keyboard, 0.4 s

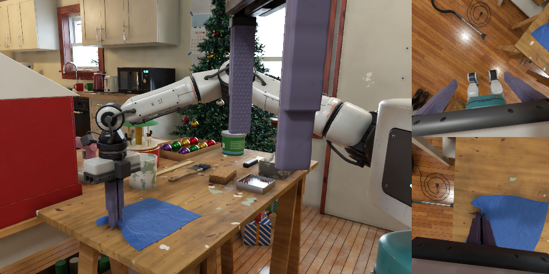R -214 361 700, 0 100 0, 60 0 80, 3. L 53 56 288, 0 100 0, -18 0 98, 128. Camera 375, 0 20 98, 100 -2 0

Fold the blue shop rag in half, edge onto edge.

R> d2 r4 w2 k4 j3 x3
